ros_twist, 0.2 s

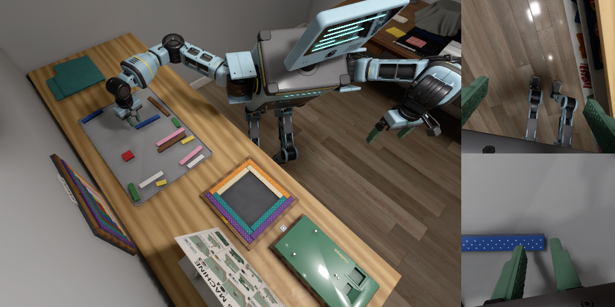R 51 -738 58, 1 1 -100, 64 -77 0, 28. L 478 182 295, 0 0 -100, 0 -100 0, 110. Base. Camera 853 -454 948, -52 12 -85, 19 98 3

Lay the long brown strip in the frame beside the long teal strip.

right_twist: {linear: {x: -0.059, y: -0.062, z: -0.029}, angular: {x: -0.01, y: -0.01, z: 0.25}}
right_gripper: {position: 0.028}
left_twist: {linear: {x: 0.000, y: 0.000, z: 0.000}, angular: {x: 0.00, y: 0.00, z: 0.00}}
left_gripper: {position: 0.110}
cmd_vel: {linear: {x: 0.000, y: 0.000}, angular: {z: 0.00}}
